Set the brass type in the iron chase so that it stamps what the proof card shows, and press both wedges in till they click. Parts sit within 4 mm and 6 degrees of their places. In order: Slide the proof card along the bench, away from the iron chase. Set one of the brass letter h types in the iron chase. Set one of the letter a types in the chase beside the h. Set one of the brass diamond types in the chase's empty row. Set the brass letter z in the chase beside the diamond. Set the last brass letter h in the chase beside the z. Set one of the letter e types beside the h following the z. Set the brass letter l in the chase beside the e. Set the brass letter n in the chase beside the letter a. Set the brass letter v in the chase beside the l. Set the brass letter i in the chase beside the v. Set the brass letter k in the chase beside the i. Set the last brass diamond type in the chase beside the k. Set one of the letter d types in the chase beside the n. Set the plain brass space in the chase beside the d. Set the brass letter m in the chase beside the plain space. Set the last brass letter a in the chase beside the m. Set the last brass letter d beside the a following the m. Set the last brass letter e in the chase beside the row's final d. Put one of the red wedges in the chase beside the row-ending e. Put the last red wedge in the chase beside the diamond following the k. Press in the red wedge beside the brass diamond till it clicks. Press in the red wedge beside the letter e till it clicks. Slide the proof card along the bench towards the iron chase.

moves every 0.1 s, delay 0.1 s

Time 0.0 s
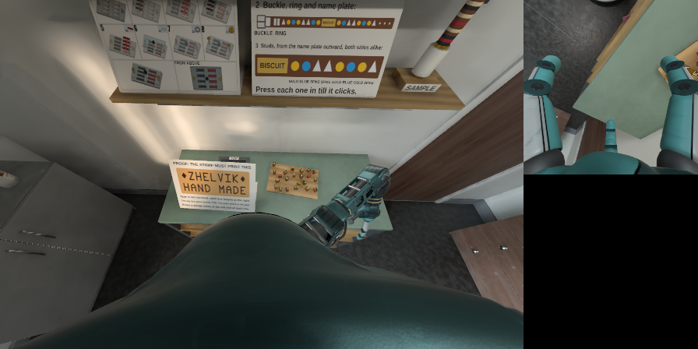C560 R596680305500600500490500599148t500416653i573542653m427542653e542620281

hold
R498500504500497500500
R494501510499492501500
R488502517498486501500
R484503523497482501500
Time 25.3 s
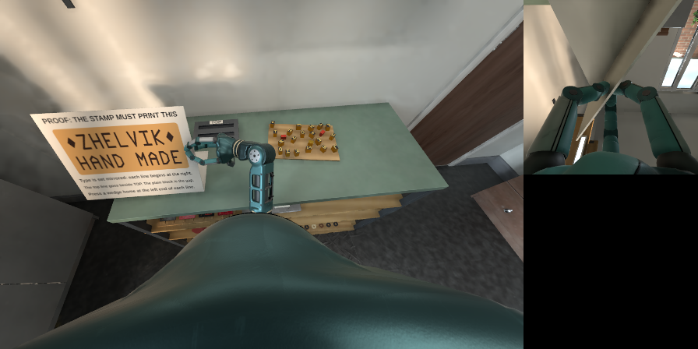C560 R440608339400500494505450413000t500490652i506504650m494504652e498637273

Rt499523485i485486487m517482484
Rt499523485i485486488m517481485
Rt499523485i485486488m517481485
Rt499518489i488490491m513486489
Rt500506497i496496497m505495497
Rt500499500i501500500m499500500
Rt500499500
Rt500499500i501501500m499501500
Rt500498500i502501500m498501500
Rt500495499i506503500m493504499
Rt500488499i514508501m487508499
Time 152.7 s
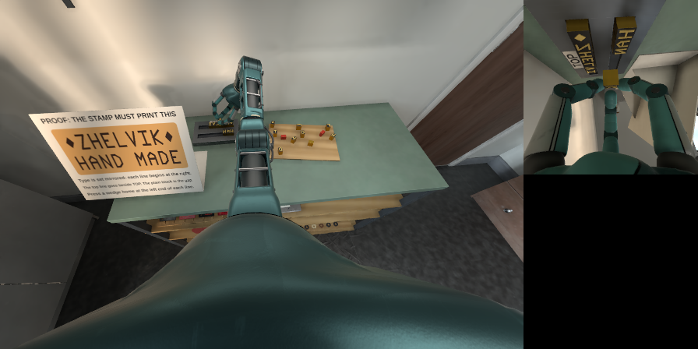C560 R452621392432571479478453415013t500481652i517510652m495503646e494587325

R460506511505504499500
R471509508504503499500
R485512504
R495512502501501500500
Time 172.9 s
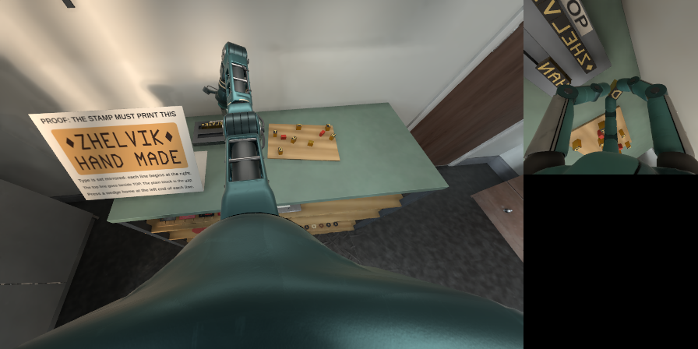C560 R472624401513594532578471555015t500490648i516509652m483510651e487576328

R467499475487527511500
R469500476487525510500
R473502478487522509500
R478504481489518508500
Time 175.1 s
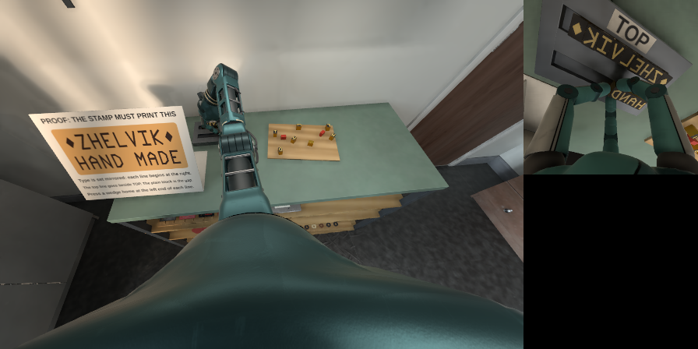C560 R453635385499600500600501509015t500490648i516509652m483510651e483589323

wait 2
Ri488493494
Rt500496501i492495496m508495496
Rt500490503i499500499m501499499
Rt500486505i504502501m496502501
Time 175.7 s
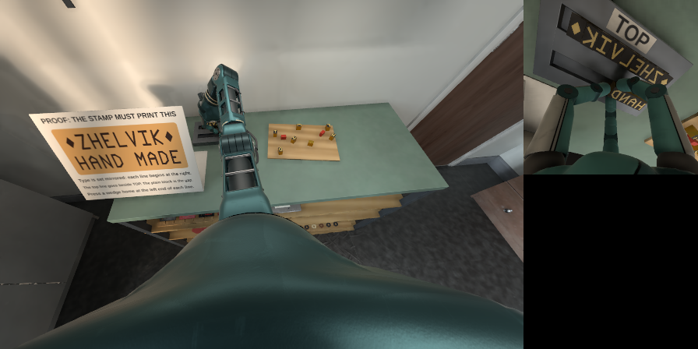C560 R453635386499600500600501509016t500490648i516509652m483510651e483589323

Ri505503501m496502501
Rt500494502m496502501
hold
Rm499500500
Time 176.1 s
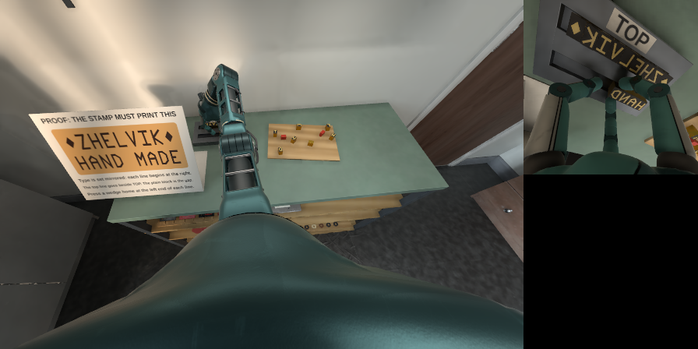C560 R453635386499600500600501509031t500476653i521512652m479512652e483589323

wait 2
R500492500
R501484500
R509479500499502500500
R520480500497504499500
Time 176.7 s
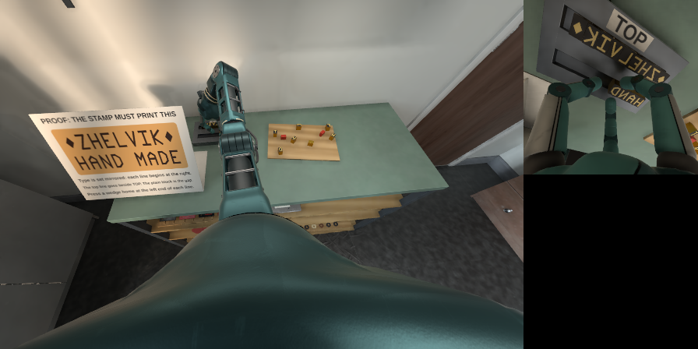C560 R453632385499600500600501509032t500476653i522512653m479512652e483588324

R536485500495508499500
R549490500493511499500
R558495498492514499500
R562497496492516498500
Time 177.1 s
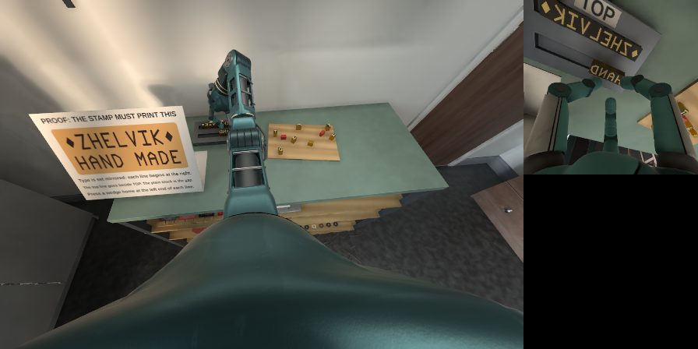C560 R467625385500600494600500498032t500476653i522512653m479512652e490586325

R563500495493516498500
R564501494494517498500
R564502493495517499500
R563502492495517499500
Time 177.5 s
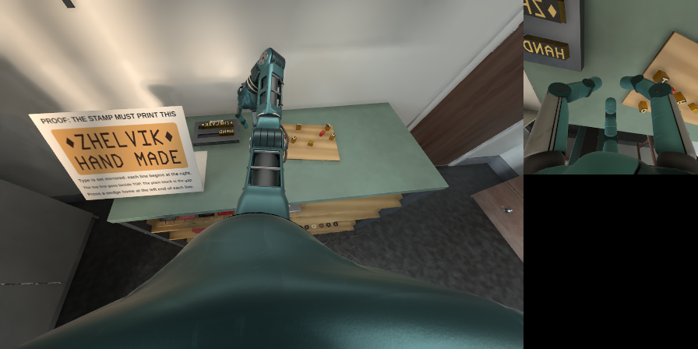C560 R493625383499599483597497475032t500476653i522512653m479512652e505587325

R563501490496518498500
R562501489497518498500
R562502488498517498500
R562501488499517497500
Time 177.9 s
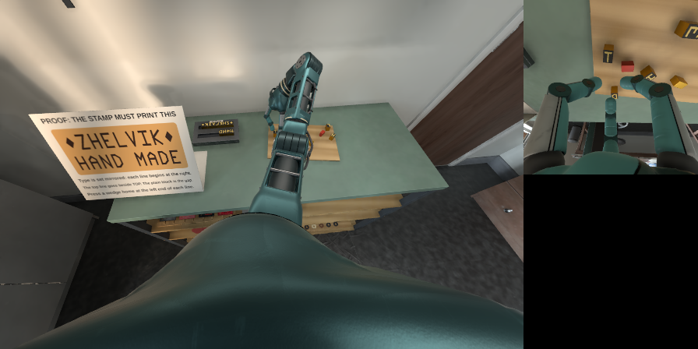C560 R520625378496598478587493451032t500476653i522512653m479512652e520588322

R557500488500516497500
R550500488500514498500
R539503490501511498500
R529506493501508498500
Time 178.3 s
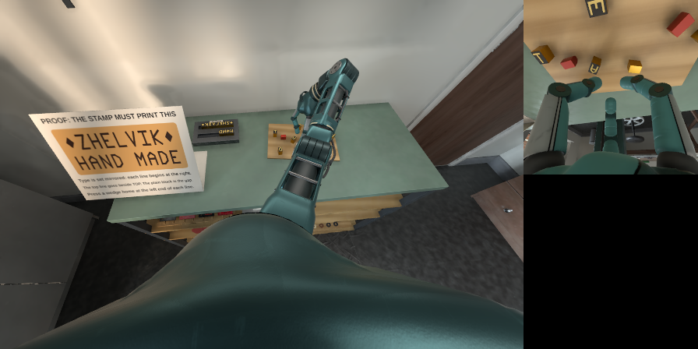C560 R544626373493597479573490432032t500476653i522512653m479512652e532588317

R516511496
R506512499500501499500
R500508500
hold
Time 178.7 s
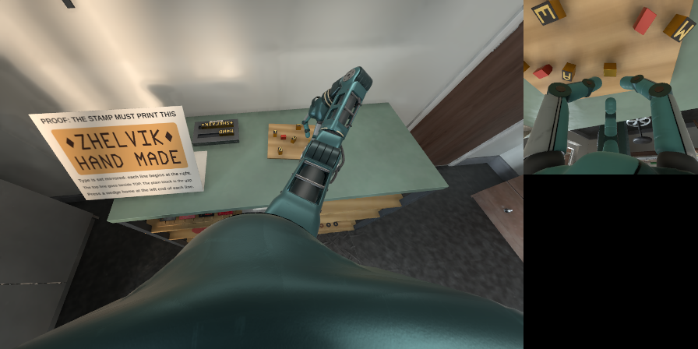C560 R552630371493598480568490427032t500476653i522512653m479512652e536589314

hold
hold
R499504499500501500500
R499508500500502500500
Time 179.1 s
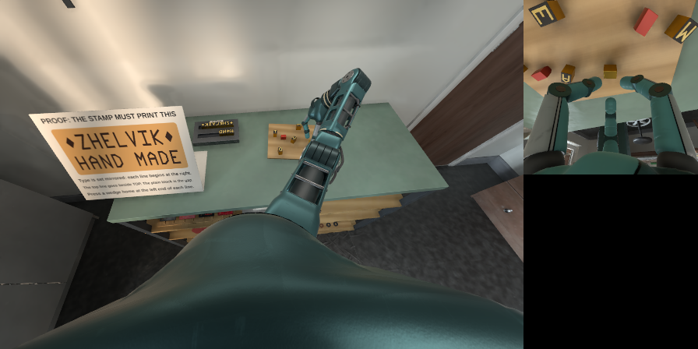C560 R552630371494598480568490427032t500476653i522512653m479512652e536589314

R499511500
R499511500
R500510500
R500507500t500503500i497498500m502499500
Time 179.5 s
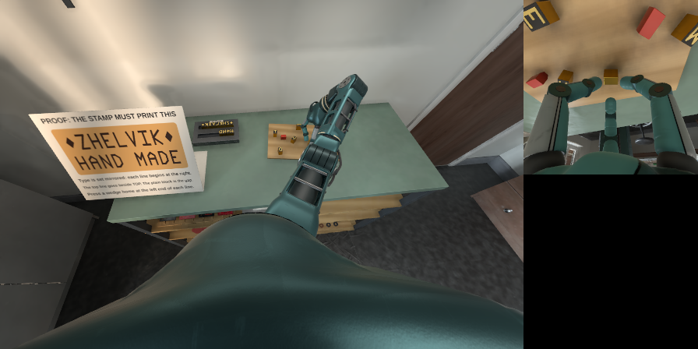C560 R551635371493598480566489426032t500476653i522512653m479512652e536592313

R500505500t500506500i495497500m504498500
R500503500
Rt500504500i496497500m504498500
R500501499t500503499i496498498m502499499
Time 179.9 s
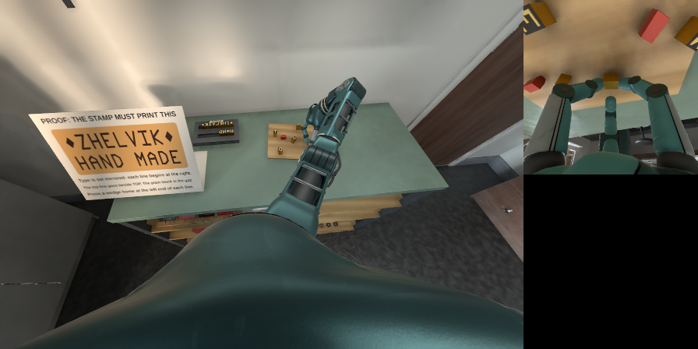C560 R551637371493598480566490426025t500480653i518511653m482511652e535592313

Rt500507496i491495495m507496496
Rt500511495i487492493m511494494
Rt500511495i487492493
hold
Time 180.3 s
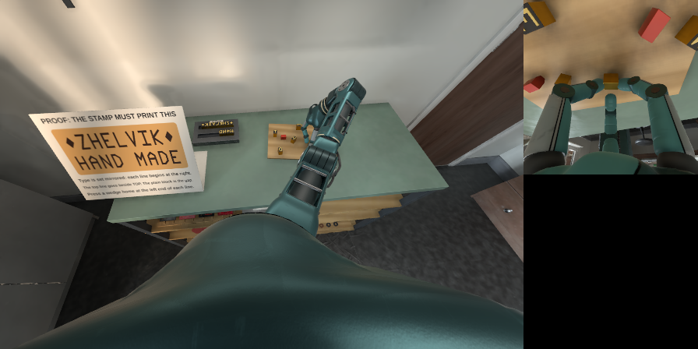C560 R551637371493598480566490426017t500481652i517510652m490506648e535592313

R500499500i487492493
R500497500
R500492500
R500484500
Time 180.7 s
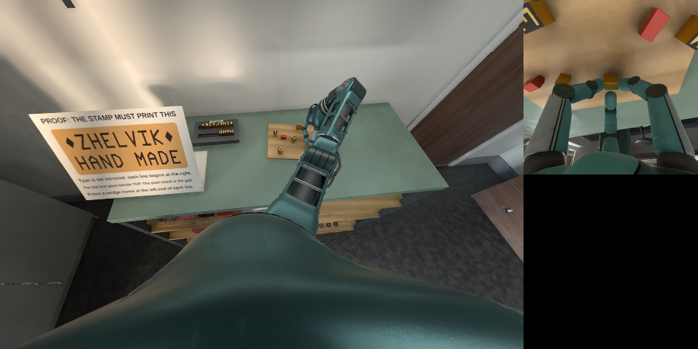C560 R551636371493598480566489426014t500481652i517510652m493504647e535592313

R499478501501499500500t500509496i489494495m499501501
R496477506504494498500t500507497i490494496m497502502
R492479511507488495500t500509496i489494495m499501501
R487486518510480493500i487493493m501500499
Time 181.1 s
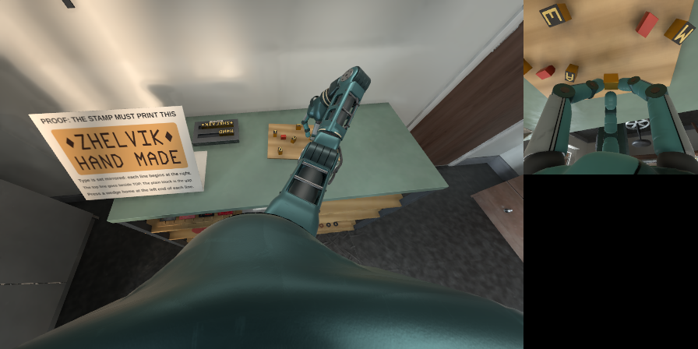C560 R551628373496599484570491429015t500481652i517510652m492505648e535590314

R482492523512475491500t500510495m503499498
R479496526514472490500i486492493
R478498526515471489500
R478499525515471489500
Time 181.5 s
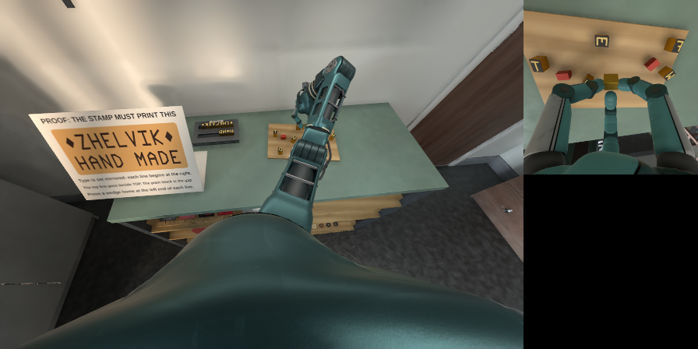C560 R544624383512599504590490458014t500481652i517510652m494504646e529591317

R477499525515471489500
R476500524515470489500
R476501523515471488500t500509496i488493494m499501501
R476501521514471488500t500510495i487493493m500500501
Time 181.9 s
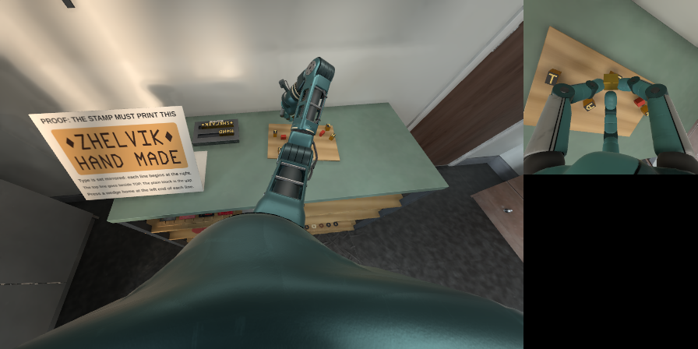C560 R534624394521592532598479496013t500481652i517510652m494503646e522595318

R475501519514471488500
R475500517514471487500t500510496
R474501515513471486500
R474500514512470486500
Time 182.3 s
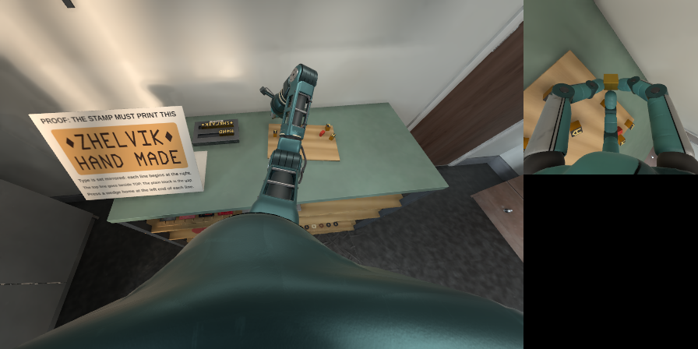C560 R524624403518579558586459529014t500481652i517510652m494503647e515600317

R474500512511470485500
R474499509511471485500
R473499507510471485500
R473499505509470485500
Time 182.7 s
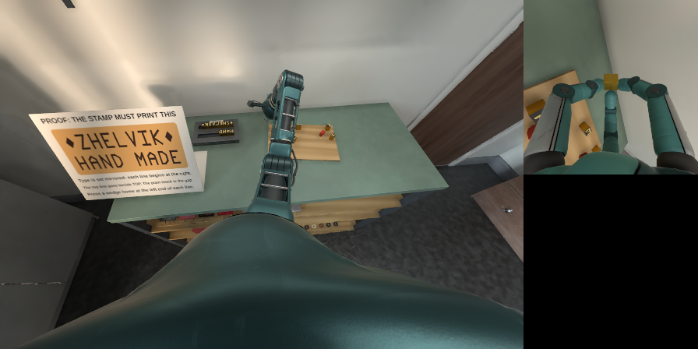C560 R512624408504566575557436552013t500481652i517510652m494503647e510603316

R473500503508470484500
R473499502508470484500
R474497500508470484500
R474497498507470484500
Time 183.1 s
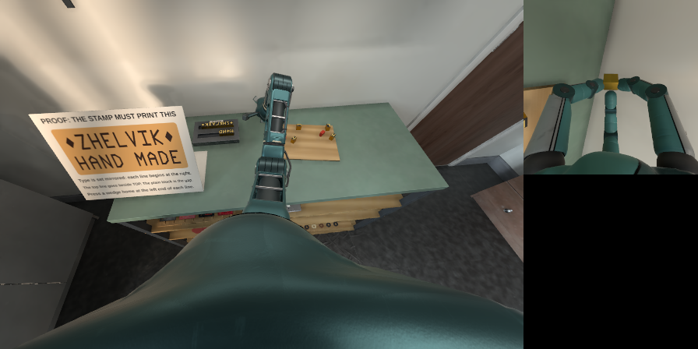C560 R500623410484558580515421560013t500481652i517510652m494503647e506605315

R473498496506470484500
R473497495506470484500
R474497494506470484500
R474497493505470484500
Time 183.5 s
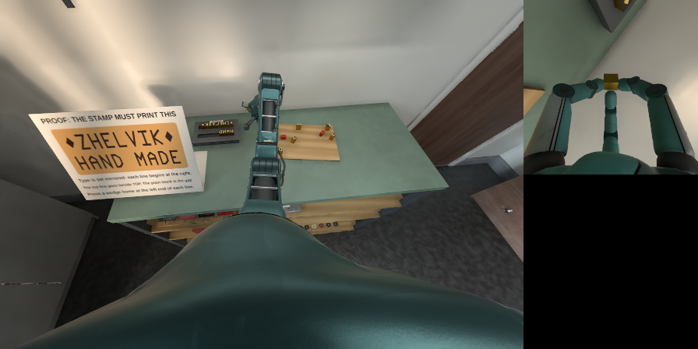C560 R489622408463557574471418549013t500481652i517510652m494503647e502605316

R474497492505470483500
R475497491505470483500
R475498490504469484500
R476498489504469484500
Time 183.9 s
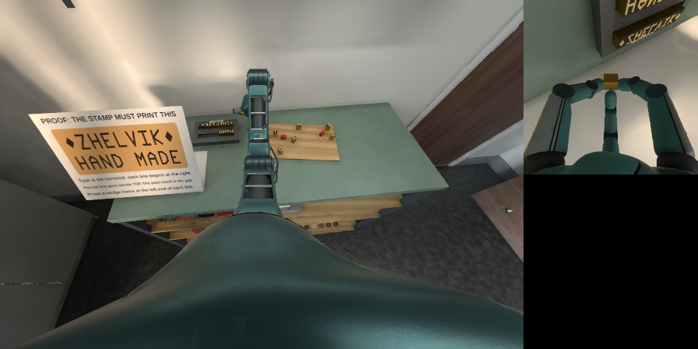C560 R478621404448563558436427522013t500481652i517510652m494503647e497604317

R477498488504470484500
R476498488504470484500
R477498488504470484500
R478499487504470483500
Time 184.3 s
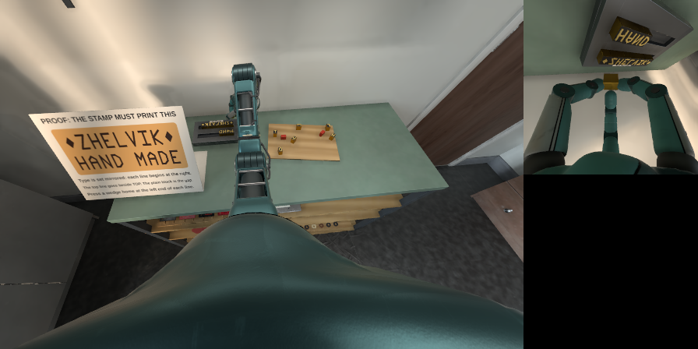C560 R467621399443574537418444485013t500481652i517510652m494503647e492602318

R478500487503470483500
R478501487503470483500
R479502486503469483500
R480503486502470483500t500511495i488492494m500500499
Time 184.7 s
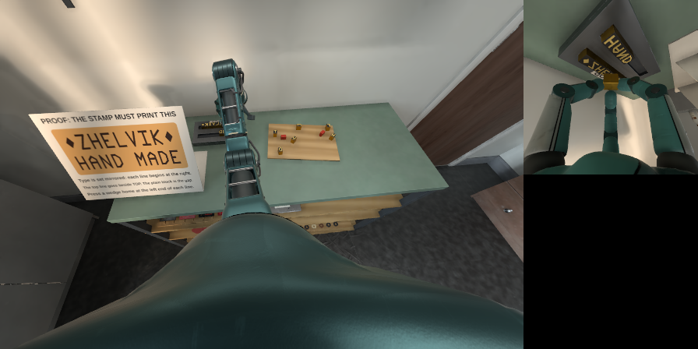C560 R458622393451586517422466447013t500481652i517510652m494503647e484600318

R480503487502470484500
R482504488502473485500
R484504489502476486500
R488505492501480488500
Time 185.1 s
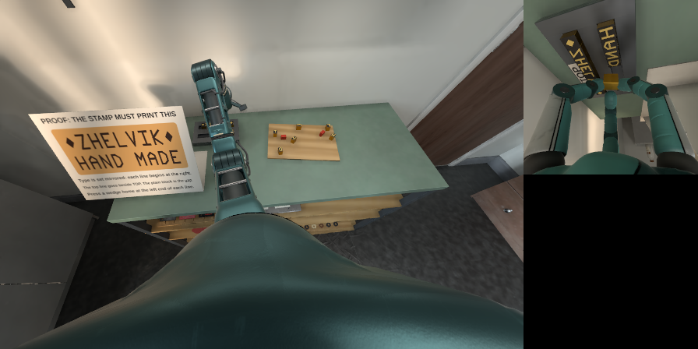C560 R451623387469595502445484418013t500481652i517510652m494503646e477599317

R491507494501485491500
R495510497501492496500
R499512498500497499500
R501509500
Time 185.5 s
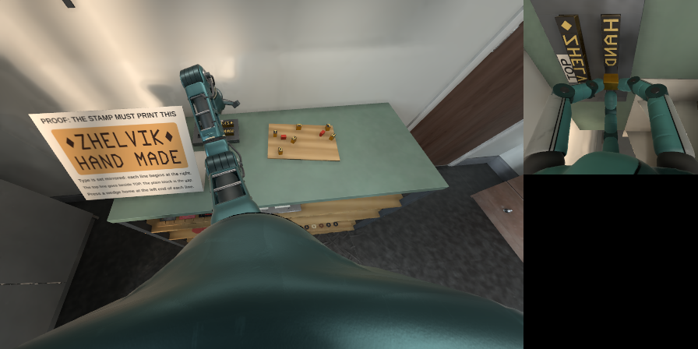C560 R448627385479598498459490409013t500481652i517510652m494503646e472599315

hold
R500500500
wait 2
R500503500
R500506500500500499500
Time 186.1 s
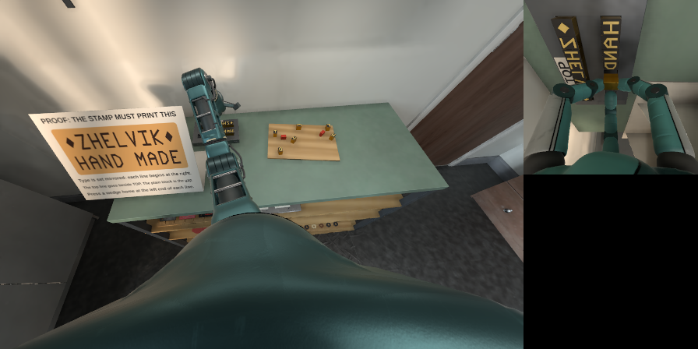C560 R448629385479598498459490409013t500481652i517510652m494503646e473600315

R500509499
R500510500
R501509500
R502506500i488492494
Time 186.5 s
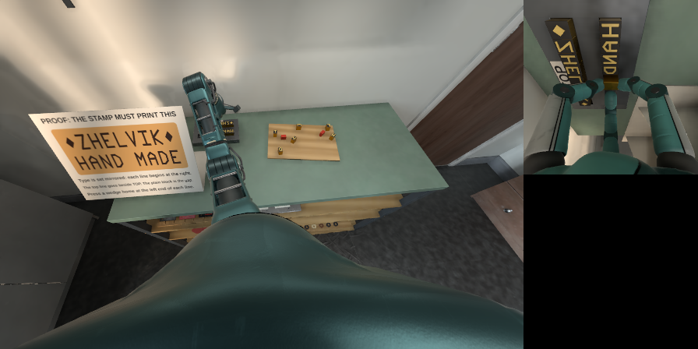C560 R448632385480598498459490409013t500481652i517510652m494503646e473602314

R502504500
R502503500i488492494
R502502500i488492494
R501501500i488492494
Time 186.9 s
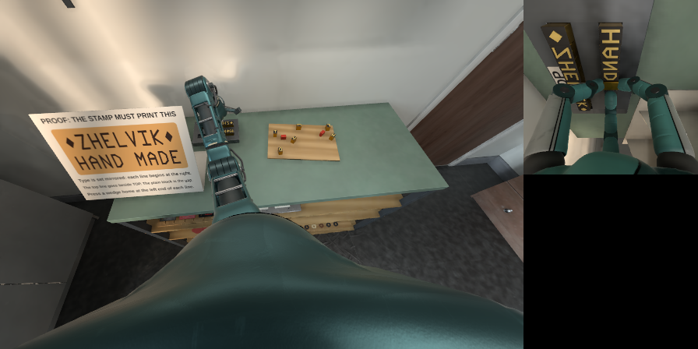C560 R449634385480598498459490409013t500481652i517510652m494503646e473603313

R501501500i488492494
Ri488492494
Ri488492494
Ri488492494
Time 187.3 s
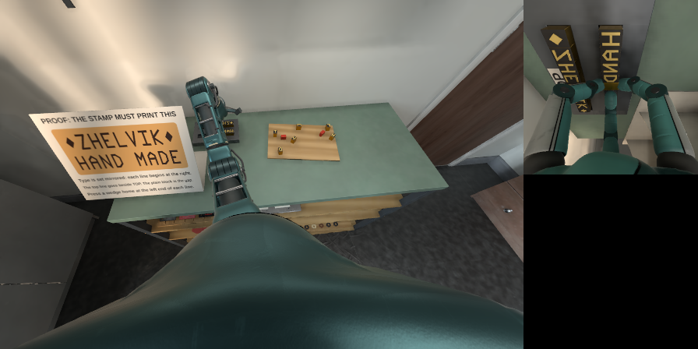C560 R449635385480598498459490409013t500481652i517510652m494503646e474603313

Rt500508496i491494495
Rt500503499i497498499
Rt500499500i501500500
Rt500499500i501501500m499501500
Rt500498500i502501500m498501500
